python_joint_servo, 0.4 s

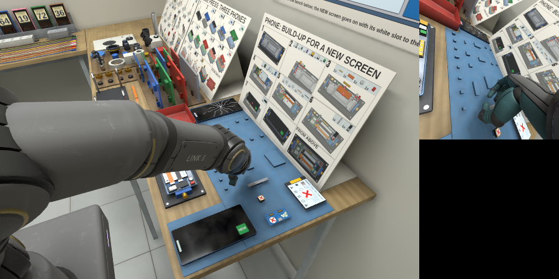R joints 40 32 53 116 -22 13 -16, 494 118 34, -1 -1 -100, 79 61 -1, 5, tips 14 27 90, 15 52 92, 5 36 63. Torso joints 476. Base. Camera 302 -228 508, 26 70 -66, 92 -38 -5
arm.servo_j([0.692, 0.557, 0.931, 2.021, -0.385, 0.231, -0.278])
arm.gripper.move(0.005)
arm.move_thumb(0.014, 0.027, 0.090)
arm.move_index(0.015, 0.052, 0.092)
arm.move_middle(0.005, 0.036, 0.063)
torso.move(0.476)
base.move(0.000, 0.000, 0.000)

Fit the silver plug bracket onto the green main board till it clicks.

arm.servo_j([0.793, 1.044, 1.185, 1.607, -0.501, 0.734, -0.907])
arm.move_index(0.015, 0.053, 0.092)
arm.move_middle(0.005, 0.037, 0.063)
